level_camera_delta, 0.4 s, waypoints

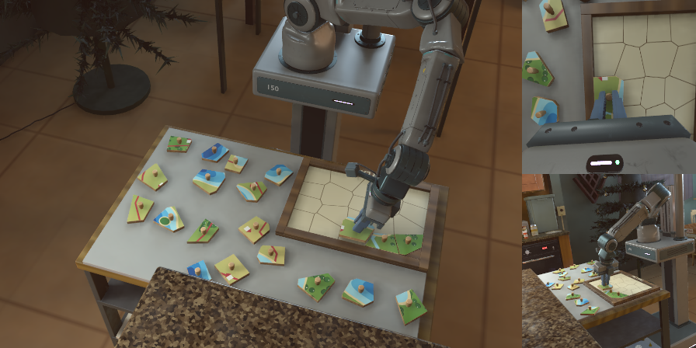R 222 1023 820, -31 95 9, 25 -1 97, 11. Base. Camera 1864, 0 72 69, 100 0 0

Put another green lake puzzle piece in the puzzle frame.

R499506500500500500489 B500500500
